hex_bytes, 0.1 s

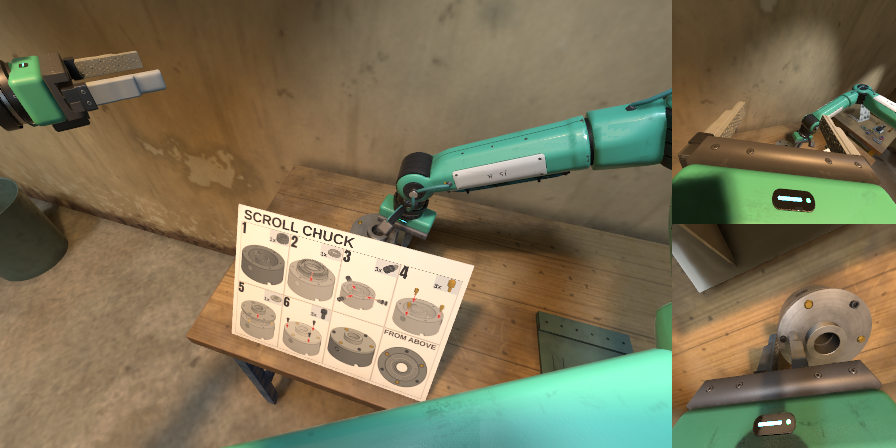R 150 601 447, -1 100 0, -87 -1 49, 17. L -247 179 405, 80 7 60, 60 -14 -79, 110. Base. Camera 687, 0 76 64, 100 0 0

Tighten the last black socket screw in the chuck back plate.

80280580480C806548D94800800800800800800000800800800
